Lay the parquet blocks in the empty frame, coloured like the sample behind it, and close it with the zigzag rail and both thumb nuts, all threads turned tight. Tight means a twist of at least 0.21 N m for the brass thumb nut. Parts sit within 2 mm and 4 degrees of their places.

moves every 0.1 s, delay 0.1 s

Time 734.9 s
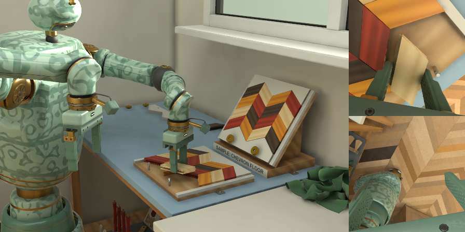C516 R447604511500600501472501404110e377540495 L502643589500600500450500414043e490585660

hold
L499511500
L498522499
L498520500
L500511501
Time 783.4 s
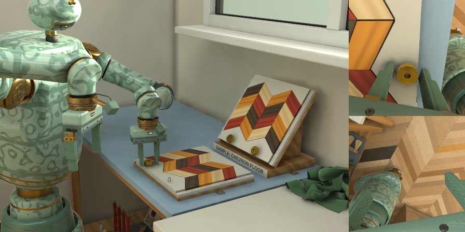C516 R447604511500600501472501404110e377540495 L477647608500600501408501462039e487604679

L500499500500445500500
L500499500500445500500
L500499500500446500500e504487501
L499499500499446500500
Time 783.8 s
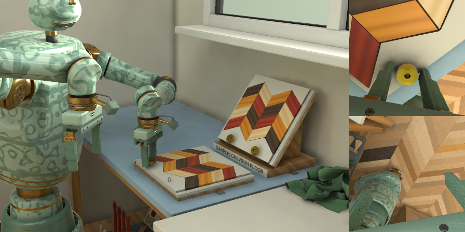C516 R447604511500600501472501404110e377540495 L477647609500600501467501406039e489598679

L499499500499445500500
L500499500500446500500
L500499500500446500500e504488498
L499500500500446500500
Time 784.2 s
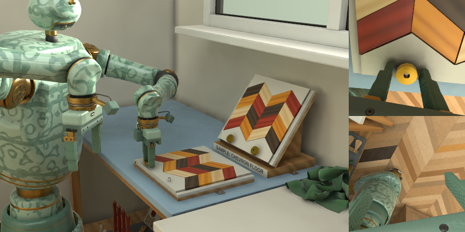C516 R447604511500600501472501404110e377540495 L477647609500600500548500412039e491592679

L499500501500446500500
L500499500500445500500
L499499500499445500500e502489499
L499499500499445500500
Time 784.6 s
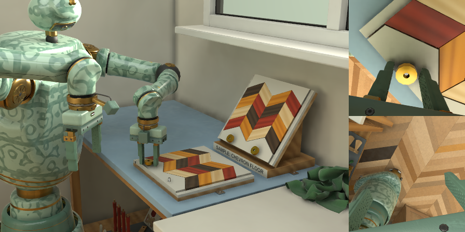C516 R447604511500600501472501404110e376540495 L477647609500600501597500477039e493586679

L500499500500446500500
L500499500500446500500
L499499500499445500500e501489499
L499499500499445500500
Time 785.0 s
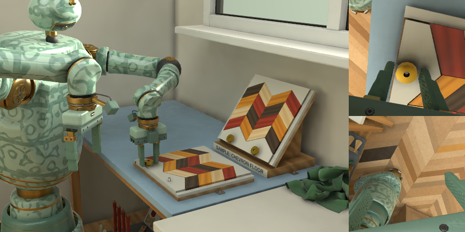C516 R447604511500600501472501404110e376540495 L477647609500600501583499556039e494580678

L500500500500445500500
L499500500500446500500
L499499500499446500500e500489498
L500499500499449500480
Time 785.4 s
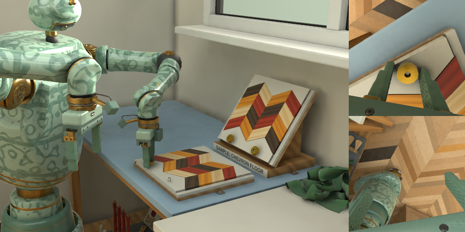C516 R447604511500600501472501404110e377540495 L477647608500600501503499600039e494573676

L500499501500469500500
L500499500500490500500
hold
hold
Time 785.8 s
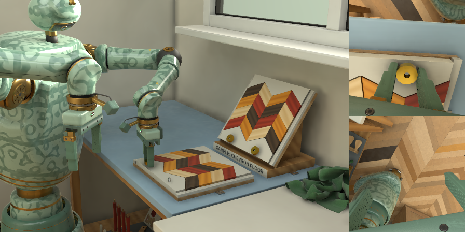C516 R447604511500600501472501404110e377540495 L477647609500600501465499594029e494571676

hold
L500499500500523500500
L500499500500547500500
L500499500500555500500
L500499500500555500500
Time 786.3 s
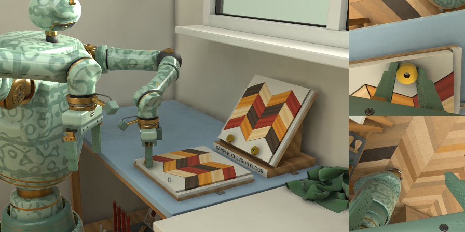C516 R447604511500600501472501404110e376540495 L477647609500600501509499600029e494575677

L500499500500555500500e499516503
L500499500501555500500
L500499500501554500500
L500499500500554500500
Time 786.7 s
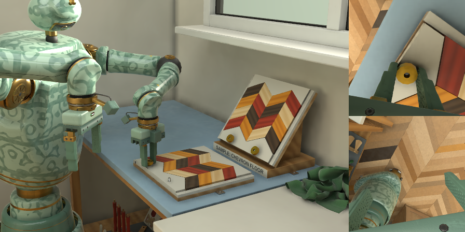C516 R447604511500600501472501404110e376540495 L477647609500600501574500568029e493580678

L500499500500555500500
L500499500500555500500e498515502
L500499500500555500500
L500499500500555500500
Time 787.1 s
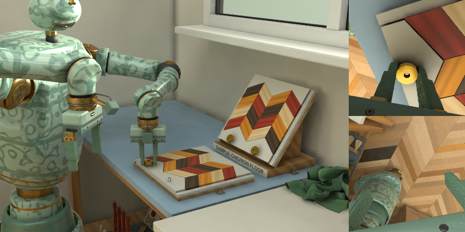C516 R447604511500600501472501404110e377540495 L477647609500600500600500491029e493585679

L500499500500555500500
L501499501501554500500e496514501
L501499501501554500500
L501499501500554500500
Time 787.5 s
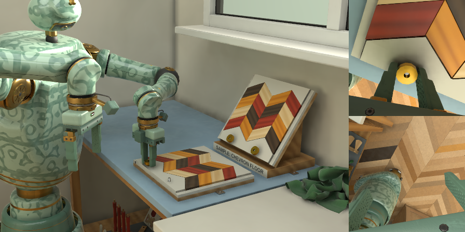C516 R447604511500600501472501404110e376540495 L477647609499600501560501420029e491591679

L501499501500555500500
L501499501500555500500
L501499501500554499500e495515499
L501499501500554499500
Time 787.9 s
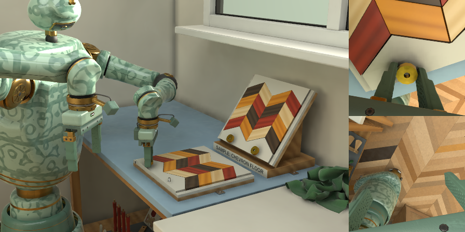C516 R447604511500600501472501404110e376540495 L477647609499600500480500402029e490597680

L501499501500554500500
L501499501500555500500
L501499501500555500500e493515498
L501499501500555500500
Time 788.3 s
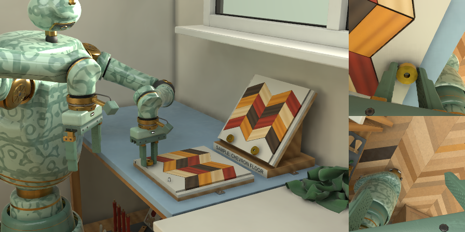C516 R447604511500600501472501404110e376540495 L477647608500600500414500449029e487603679

L501499501500554500500
L501499501500551500510e492514498
L501500501500532500509
L500500501500511500500
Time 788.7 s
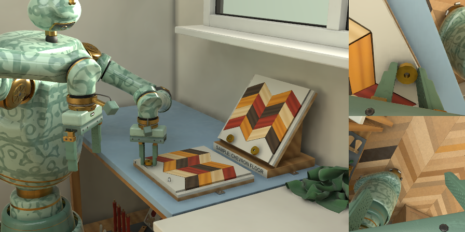C516 R447604511500600501472501404110e377540495 L477647608500600501404500527036e484609678

hold
hold
L499500500
hold
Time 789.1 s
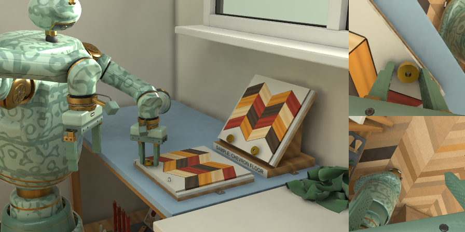C516 R447604511500600501472501404110e377540495 L477647609500600501407500536038e483610678

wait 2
L499499500500477500500
L499499500500454500500
L500499500500446500500e507487502
L500499500500445499500
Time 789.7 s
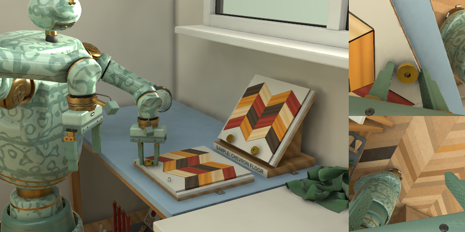C516 R447604511500600501472501404110e377540495 L477647609500600501400500503038e485607678

L500500501500445499500
L500499501499445500500e506487503
L499499500499446500500
L499499500500446500500
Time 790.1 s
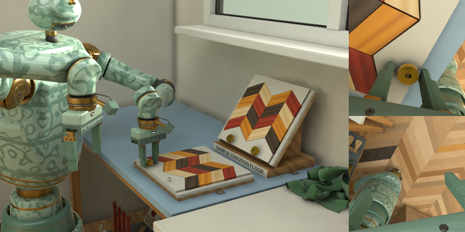C516 R447604511500600501472501404110e377540495 L477648609500600501431500427038e488601679

L500499500500445500500e504488500
L500499500499445500500
L500500500499446500500
L499500500500446500500
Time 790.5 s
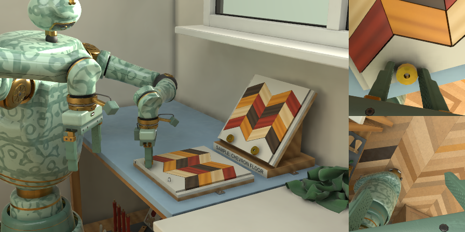C516 R447604511500600501472501404110e377540495 L477647609500600500508500400038e490596680

L499499500500445500500
L500498500500445500500e503488499
L500499500500446500500
L499500500500446500500
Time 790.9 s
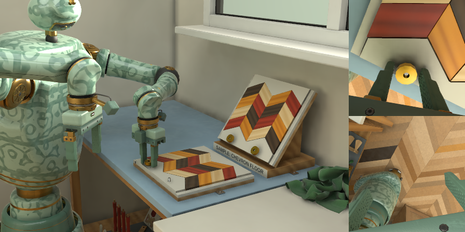C516 R447604511500600501472501404110e377540495 L477647609500600501585500448038e492588679

L499499500499445500500
L500499500499445500500e502489499
L500499501500445500500
L499499500500446500500
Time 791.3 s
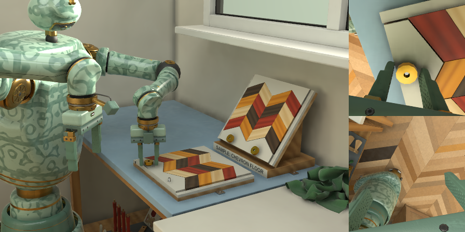C516 R447604511500600501472501404110e377540495 L477647609500600500598500519038e493584679

L499499500499446500500
L499499500499445500500e501489498
L500499500500446500500
L500500500500446500500
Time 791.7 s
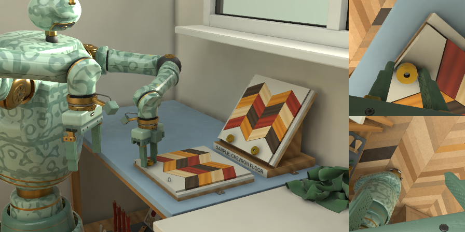C516 R447604511500600501472501404110e377540495 L477647609500600500552500586038e494578677

L499499500499445500500
L499499500499449500481
L500500501500469500500e500495499
L500500500500490500500
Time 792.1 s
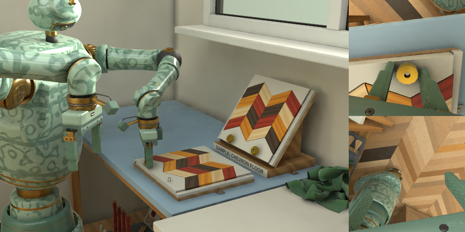C516 R447604511500600501472501404110e377540495 L477647609500600500474500596037e494571676

hold
L500500500
hold
hold
L500500500500523500500
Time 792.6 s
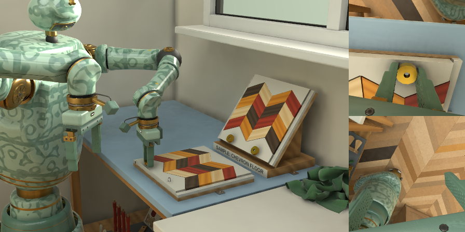C516 R447604511500600501472501404110e377540495 L477647609500600501465499594027e494571676

L500500500500547500500
L500500500500554500500
L500500500500555500500
L500500500501556500500e499516503
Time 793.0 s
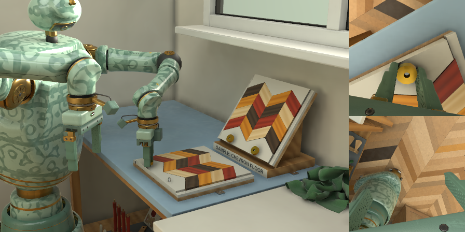C516 R447604511500600501472501404110e376540495 L477647609500600500529500596027e494575677

L500500500501555500500
L500500500501554500500
L500500500501554500500
L500500500501555500500
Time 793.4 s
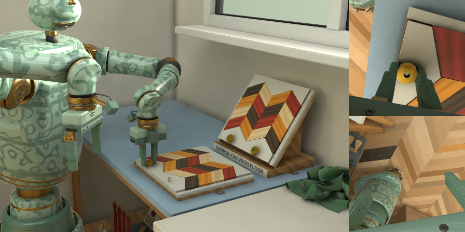C516 R447604511500600501472501404110e377540495 L477647609500600500595500532027e493582678

L500500500500555500500
L500500500500554500500e497516502
L500500500500554500500
L500500500500555500500
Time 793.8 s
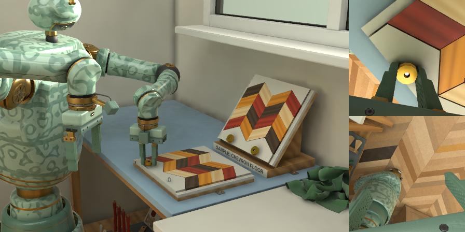C516 R447604511500600501472501404110e377540495 L477647609500600501592501461027e492587679

L500500500500555500500
L500500500500555500500e496515501
L500500500500554500500
L500500501500554500500
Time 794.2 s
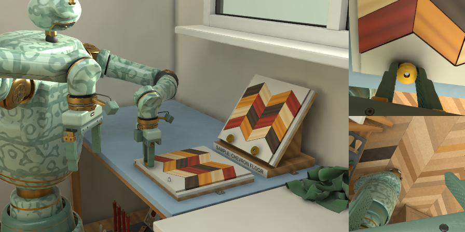C516 R447604511500600501472501404110e377540495 L477647609500600500532500405027e491593679

L500500501501555500500
L500500501501555500500e495515499
L500500501501555500500
L500500501500554500500
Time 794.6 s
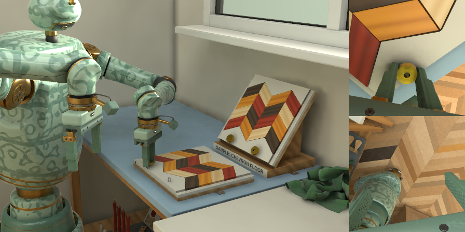C516 R447604511500600501472501404110e376540495 L477647608500600500451500413027e489599679

L500500501500554500500
L501500501501554500500e493515498
L501500501501555500500
L501500501500555500500
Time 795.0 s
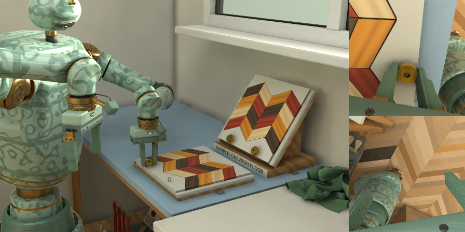C516 R447604511500600501472501404110e376540495 L477647608499600501403500477027e486605679

L501500501500551500511
L501500501500532500500
L501501501
hold
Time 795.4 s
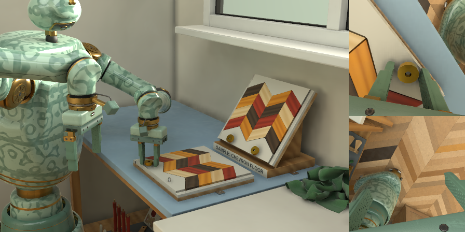C516 R447604511500600501472501404110e377540495 L478648609500600501407500536038e484610678

L499500500500500500500
hold
hold
L499499500
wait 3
L500499500500477500500e502497501
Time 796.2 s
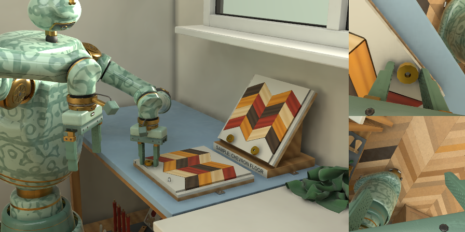C516 R447604511500600501472501404110e377540495 L477648609500600501407499536038e484610678

L500499500500453500500
L500500501500446499500
L499500501500446499500e507487502
L499499500499445500500
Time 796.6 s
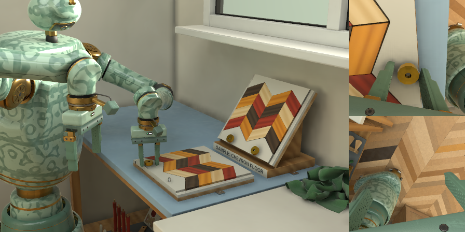C516 R447604511500600501472501404110e377540495 L477648609500600501404500471038e486606679

L500499500499445500500
L500499500500446500500e505487501
L499499500500446500500
L499499500500445500500
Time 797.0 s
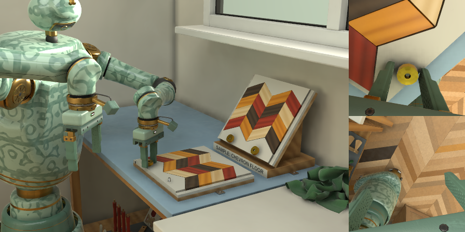C516 R447604511500600501472501404110e377540495 L477648609500600501457500410038e489600679

L500499500500446500500
L500499500499445500500e503489500
L500500501499445500500
L499500501500446500500
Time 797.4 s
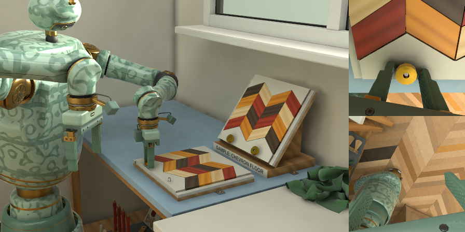C516 R447604511500600501472501404110e377540495 L477648609500600500539500408038e491594679

L499499500500446500500
L500499499500445500500e503489498
L500499500500446500500
L499499500499446500500
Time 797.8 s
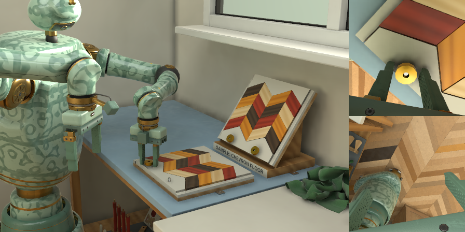C516 R447604511500600501472501404110e377540495 L477648608500600501594500467038e492588679

L499499500499446500500
L500500501500445500500
L500500500500445500500e501489498
L499499500499445500500
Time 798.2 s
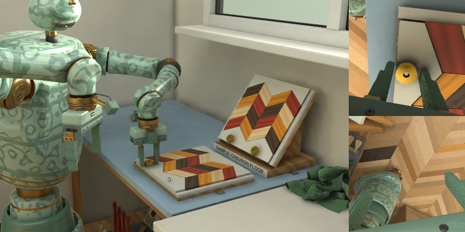C516 R447604511500600501472501404110e377540495 L477648609500600501588500548038e493582678

L499499500499446500500
L499499500500446500500
L500499500500445500500
L500499500499446500500e500490498
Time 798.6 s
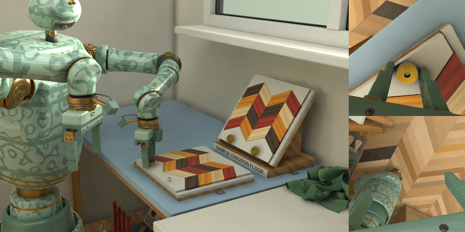C516 R447604511500600501472501404110e377540495 L477648609500600501524499597038e494576677

L499499500499449500481
L499500501500468500500
hold
L500500500500499500500
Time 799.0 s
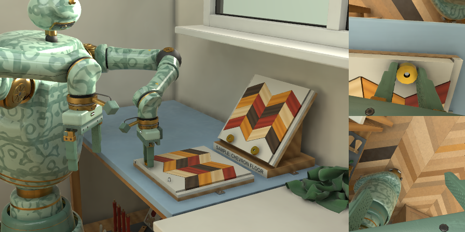C516 R447604511500600501472501404110e377540495 L477648609500600501465499594028e494572676

hold
hold
L500500500500523500500
L500500500500545500500
L500500500500552500500
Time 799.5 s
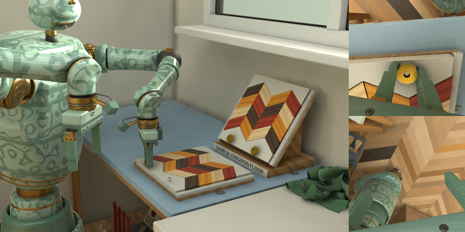C516 R447604511500600501472501404110e377540495 L477648609500600501488499599028e494572676

L500500500500553500500
L500500500501553500500e500516503
L500500500501553500500
L500500500500553500500
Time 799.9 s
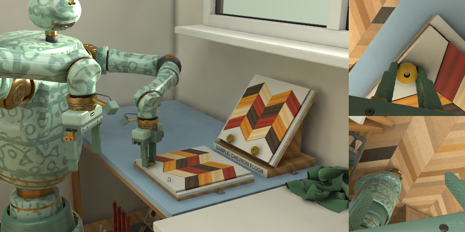C516 R447604511500600501472501404110e376540495 L477648609500600501563500577028e494578678

L500500500500554500500
L500500500500553500500
L500500500501553500500
L500500500501553500500e497515501
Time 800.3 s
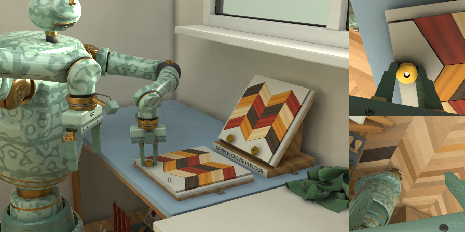C516 R447604511500600501472501404110e376540495 L477648609500600500600500507028e493584679

L500500500500553500500
L500500500500552500500
L500500500500553500500
L501500501500554500500
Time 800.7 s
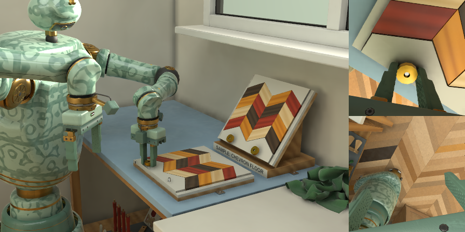C516 R447604511500600501472501404110e377540495 L477648609500600501574500433028e492590679

L501500501501553500500e496514501
L501500501501553500500
L501500501500553500500
L501500501500553500500
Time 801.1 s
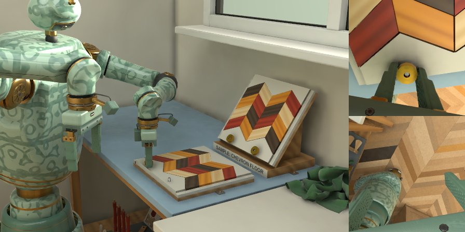C516 R447604511500600501472501404110e376540495 L477648609499600501491501400028e490596679

L501500501500552500500e495514500
L501500501500552500500
L501500501500550500500
L500500501500532499500
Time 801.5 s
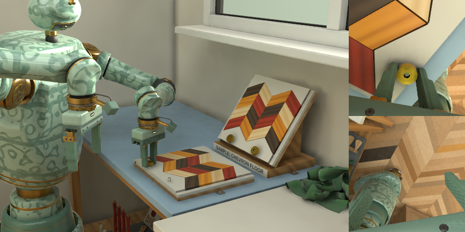C516 R447604511500600501472501404110e376540495 L477648608499600500430500429030e488601679

L500500502500512499500
hold
hold
L500500502501505500500
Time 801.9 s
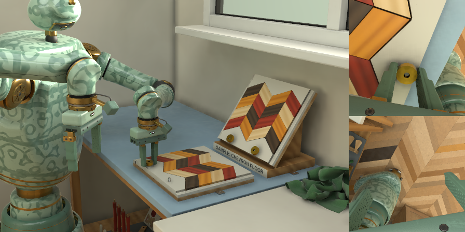C516 R447604511500600501472501404110e377540495 L477648608500600500417500444029e487603679

L500500502501511500500
L501500501500508500500
hold
hold
